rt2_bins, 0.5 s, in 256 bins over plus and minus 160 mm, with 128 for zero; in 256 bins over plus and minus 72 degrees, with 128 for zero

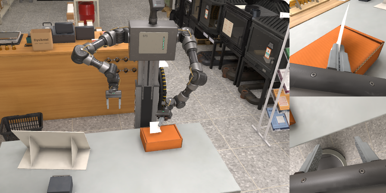R 424 -302 1004, 34 0 -94, -1 -100 0, 72. L 565 10 941, 82 -48 -30, -57 -73 -38, 0. Base. Camera 2169 -294 2162, -85 10 -52, 10 99 4

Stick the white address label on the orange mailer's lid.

0 128 128 128 128 128 128 89 128 128 148 128 128 128 252 128 128 128
